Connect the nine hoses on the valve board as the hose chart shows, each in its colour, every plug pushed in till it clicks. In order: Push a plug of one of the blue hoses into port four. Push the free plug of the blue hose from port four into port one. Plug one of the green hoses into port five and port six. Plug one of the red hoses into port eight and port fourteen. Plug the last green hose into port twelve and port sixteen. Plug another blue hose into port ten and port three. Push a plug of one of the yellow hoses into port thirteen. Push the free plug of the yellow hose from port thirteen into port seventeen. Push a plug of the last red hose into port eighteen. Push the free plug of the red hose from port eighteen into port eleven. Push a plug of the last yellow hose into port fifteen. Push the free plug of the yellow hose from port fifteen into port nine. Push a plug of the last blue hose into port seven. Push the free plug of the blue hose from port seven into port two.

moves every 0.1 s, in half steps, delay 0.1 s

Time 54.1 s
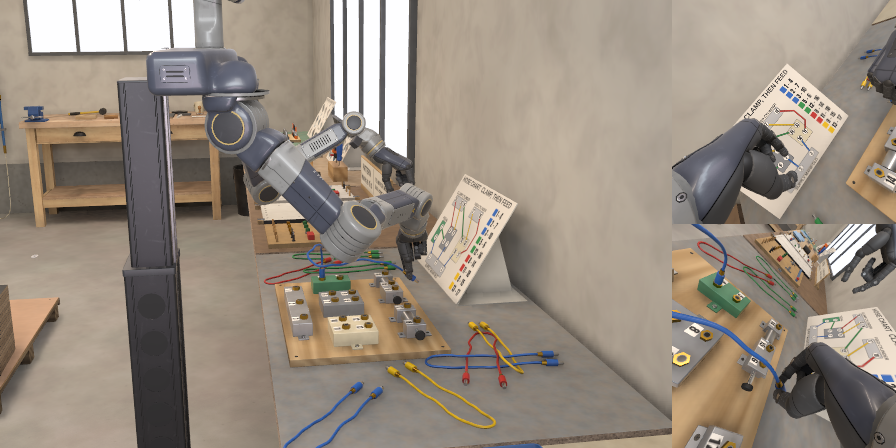C514 R541639685508600501497499600001t515536624i516559625m507545563r490543556l478541551e505590590 L544606754513599496405514528014t515473624i515433626m506456574r490459566l479461559e448598758

R396458477502522540500e465520469
R391468490505522541500e457530479
R388478503505522541500e452536488
R389490517507522540500e443542500
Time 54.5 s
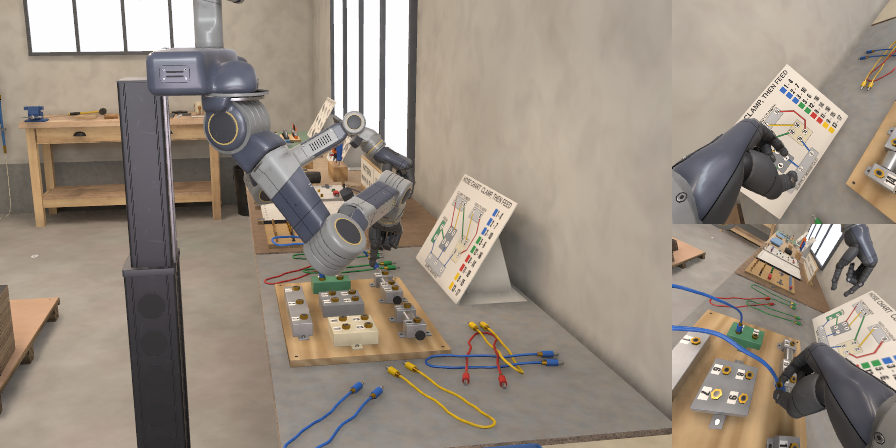C514 R518630680479598504515499599001t515536624i516559625m507545563r490543556l478541551e497594582 L545606753513599496405514528014t515473624i515433626m506456574r490459566l479461559e448598758

R391502528510522540500e433546507
R394514535512522541500
R400524539512522541500
R411534541513522538500e403540517
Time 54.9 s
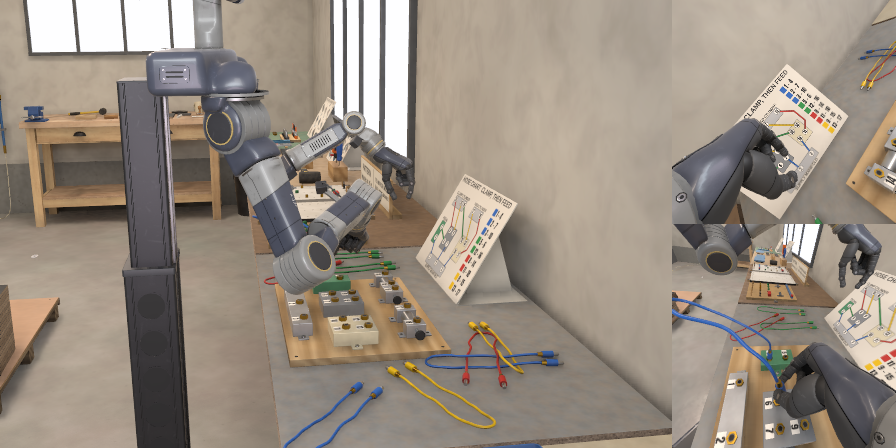C514 R493630686452586517532499595001t515536624i516559625m507545563r490543556l478541551e481604583 L544606753513599496405514528014t515473624i515433626m506456574r490459566l479461559e448598758

R424542538514520532500e422524508
R446538527511514522500e454510502
R467530516505508511500
R485516506
